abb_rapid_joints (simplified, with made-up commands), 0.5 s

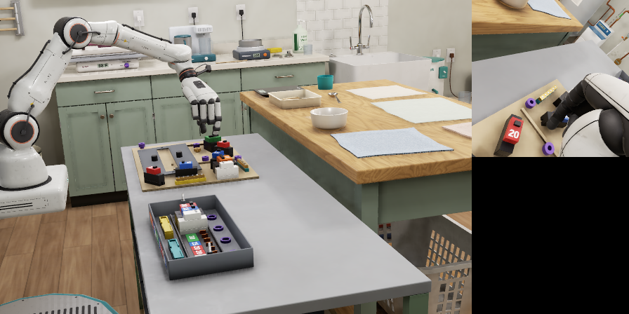R joints -24 32 80 -66 88 80, 696 134 115, 0 -2 -100, 38 -93 2, 31, tips 21 30 177, 21 103 178, 9 61 105, -14 57 94, -30 56 84. Torso joints 405. Base. Camera 334 -1938 605, 21 94 -27, 97 -23 -5
MoveAbsJ [-24.2,32.4,79.8,-65.6,87.9,79.8], v10, fine, tool0;
g_MoveTo 31.0;
Set_thumb [21.1,29.8,176.7];
Set_index [21.4,103.1,177.9];
Set_middle [9.2,61.3,104.7];
Set_ring [-13.7,56.9,94.0];
Set_little [-29.9,55.6,84.3];
Set_torso [405.4];
Set_base [0.0,0.0,0.0];

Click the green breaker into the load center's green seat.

MoveAbsJ [-30.3,50.3,51.1,-71.0,110.1,74.0], v300, fine, tool0;
g_MoveTo 30.4;
Set_thumb [21.0,30.0,176.4];
Set_index [21.2,102.5,177.9];
Set_middle [9.2,61.4,105.0];
Set_ring [-13.7,56.9,93.6];
Set_little [-30.3,55.7,83.8];
